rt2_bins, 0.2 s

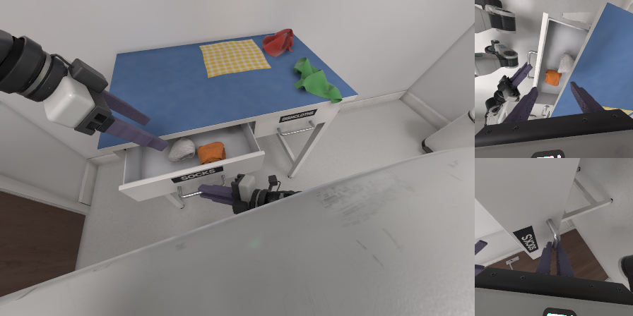R 335 18 661, 56 75 -35, -55 2 -83, 12. L 431 85 859, 15 -40 -91, 94 34 0, 86. Base. Head -19 58. Camera 135 -22 1138, 50 -17 -85, -32 -95 0

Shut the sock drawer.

0 139 127 128 126 128 125 255 128 128 128 128 128 128 84 128 128 128 128 128
